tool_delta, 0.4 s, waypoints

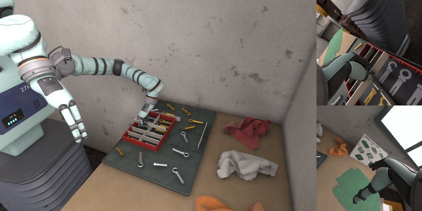R -203 256 316, 0 100 0, 68 0 -73, 81, tips 13 -10 103, 18 89 104, 3 90 105. L -87 587 725, 9 98 16, 60 -19 78, 0, tips 13 -36 104, 19 -49 105, 6 -46 105. Camera 1439, -2 56 83, 100 4 0

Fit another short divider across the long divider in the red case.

R500500500 L499495501506499500501t500495498i500501500m500504498
